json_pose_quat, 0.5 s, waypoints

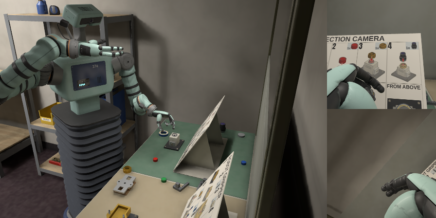R 492 -93 1446, -10 99 5, 97 10 -22, 81, tips 13 -10 103, 18 89 104, 3 90 105. L 480 187 1021, 69 -28 -66, -54 -82 -21, 28, tips 13 -12 104, 13 -68 105, 5 -36 63. Base. Camera 1325 -565 1589, -70 60 -38, 65 76 0
{"right": {"position": [0.492, -0.093, 1.446], "rotation": [0.587, -0.519, -0.456, -0.423], "gripper": 0.081, "thumb": [0.013, -0.010, 0.103], "index": [0.018, 0.089, 0.104], "middle": [0.003, 0.090, 0.105]}, "left": {"position": [0.480, 0.187, 1.021], "rotation": [0.020, 0.860, -0.303, 0.410], "gripper": 0.028, "thumb": [0.013, -0.012, 0.104], "index": [0.013, -0.068, 0.105], "middle": [0.005, -0.036, 0.063]}, "base": [0.000, 0.000, 0.000]}

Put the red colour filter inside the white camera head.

{"left": {"position": [0.435, 0.147, 0.898], "rotation": [0.112, 0.889, -0.313, 0.314], "thumb": [0.013, -0.012, 0.105], "index": [0.013, -0.067, 0.105]}, "base": [0.000, 0.000, -0.001]}
